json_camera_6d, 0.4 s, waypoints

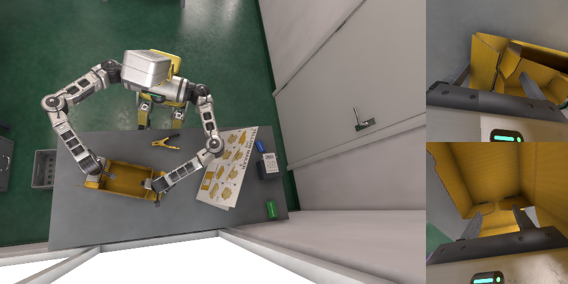R -542 154 1103, -19 30 93, -17 93 -33, 66. L -310 232 1162, -40 23 88, -90 -29 -33, 105. Base. Camera 1268, 19 -29 -94
{"right": {"position": [-0.542, 0.154, 1.103], "rotation": [0.967, 0.221, 0.129, -0.168, 0.928, -0.333], "gripper": 0.066}, "left": {"position": [-0.310, 0.232, 1.162], "rotation": [-0.178, 0.928, -0.326, -0.898, -0.289, -0.333], "gripper": 0.105}, "base": [0.000, 0.000, 0.000]}

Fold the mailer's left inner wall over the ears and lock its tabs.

{"right": {"position": [-0.544, 0.157, 1.111], "rotation": [0.967, 0.218, 0.129, -0.167, 0.933, -0.320], "gripper": 0.066}, "left": {"position": [-0.340, 0.210, 1.111], "rotation": [-0.157, 0.923, -0.351, -0.747, -0.344, -0.570], "gripper": 0.104}, "base": [0.000, 0.000, 0.000]}
